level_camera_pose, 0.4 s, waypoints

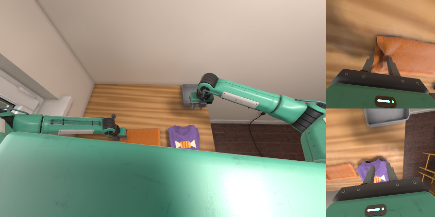R 196 637 372, 0 100 0, 100 0 3, 34. L -267 828 252, 10 100 0, 99 -10 3, 40. Base. Head 6 60. Camera 857, 0 87 50, 100 0 0
R549659343500600500600500503034 L433707313510600500599490503040 B500500500 E500500

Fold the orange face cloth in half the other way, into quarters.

L432706313515599500599485503040
